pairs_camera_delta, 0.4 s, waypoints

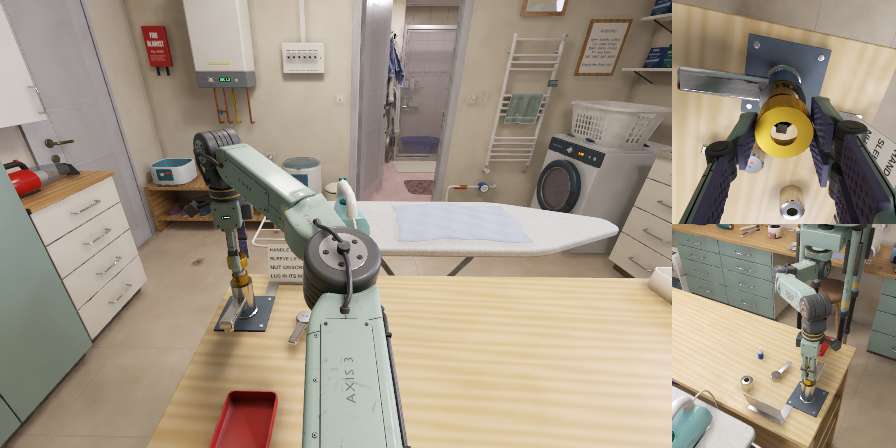R -222 76 696, 0 89 45, -17 -44 88, 42. Camera 547, 0 -89 -45

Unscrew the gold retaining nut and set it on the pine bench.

position x=+31 y=-15 z=-41 rotation rx=+0.0 ry=+0.0 rz=-0.1 grip=-9
